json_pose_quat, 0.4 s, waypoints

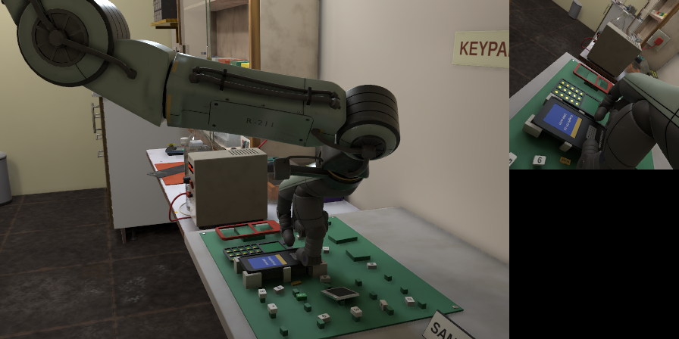R 512 89 27, -7 5 -100, -20 98 7, 20, tips 22 28 129, 23 81 131, 8 52 89, -13 48 79. Base. Camera 397 -592 342, 7 96 -26, 100 -8 -1
{"arm": {"position": [0.512, 0.089, 0.027], "rotation": [0.030, 0.100, -0.994, -0.030], "gripper": 0.020, "thumb": [0.022, 0.028, 0.129], "index": [0.023, 0.081, 0.131], "middle": [0.008, 0.052, 0.089], "ring": [-0.013, 0.048, 0.079]}, "base": [0.000, 0.000, 0.000]}

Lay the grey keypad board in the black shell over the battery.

{"arm": {"position": [0.511, 0.089, 0.029], "rotation": [0.027, 0.104, -0.994, -0.029], "gripper": 0.016, "thumb": [0.022, 0.031, 0.129], "middle": [0.008, 0.052, 0.088], "ring": [-0.013, 0.048, 0.080]}, "base": [0.000, 0.000, 0.001]}
